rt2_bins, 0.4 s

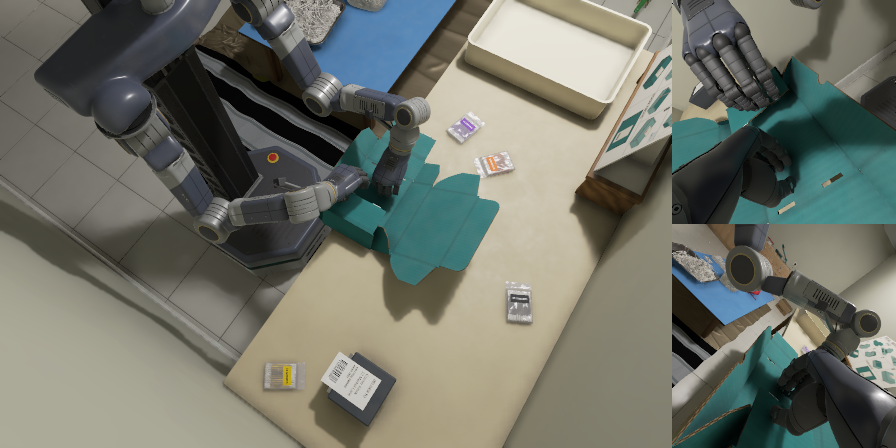R 466 -7 86, 17 20 -97, -6 98 19, 28, tips 14 26 124, 21 69 125, 4 70 126, -12 70 122, -27 72 109. L 516 94 19, 0 13 -99, -3 99 13, 14, tips 15 -33 124, 21 -62 125, 4 -61 125, -13 -62 122, -28 -64 110. Base. Camera 795 -418 1194, -26 26 -93, 83 56 -7

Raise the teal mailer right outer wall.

0 127 86 183 149 126 132 167 129 128 128 128 128 128 128 128 128 128 128 128 128 128 128 128 128 128 128 128 128 193 128 128 128 128 128 128 128 128 128 128 128 128 128 128 128 128 128 128
